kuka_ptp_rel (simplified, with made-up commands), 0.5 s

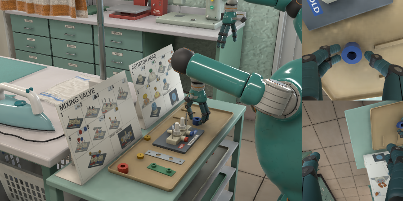R joints -38 147 70 78 127 -99 -57, 453 -273 323, 0 0 -100, 0 100 0, 126, tips 0 -75 146, 12 74 147, -12 74 147. L joints 112 37 -101 97 -75 65 66, 434 19 30, -2 0 -100, 98 -19 -2, 47, tips 0 32 146, 12 -31 147, -12 -31 146. Torso joints 471. Base. Camera -342 1385 798, 55 -73 -40, -80 -61 0

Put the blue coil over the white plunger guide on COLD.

L: GRIP(29.1)
L: SET_thumb({thumb_x 0.0, thumb_y -9.6, thumb_z 0.0})
L: SET_index({index_x 0.0, index_y 8.7, index_z 0.1})
L: SET_middle({middle_x 0.0, middle_y 7.7, middle_z 0.1})
